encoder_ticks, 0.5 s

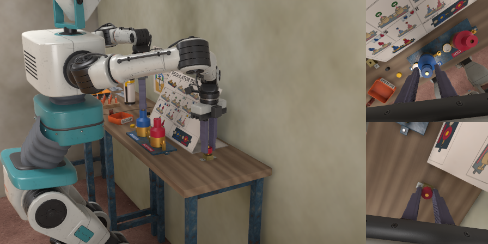R joints 111 47 -126 105 -81 67 -52, 449 -251 41, 0 0 -100, 97 24 0, 27. L joints 93 26 -84 118 96 -95 -114, 349 62 133, 0 0 -100, -43 -90 0, 38. Torso joints 254. Base. Camera -354 -1477 629, 47 82 -32, 87 -50 0
3307,2586,619,3246,1127,2816,1455,27,3106,2349,1094,3386,3136,964,750,38,254,0,0,2048

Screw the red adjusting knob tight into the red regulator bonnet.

3339,2591,644,3262,1152,2859,1400,21,3137,2353,1127,3369,3186,930,749,38,254,0,0,2048
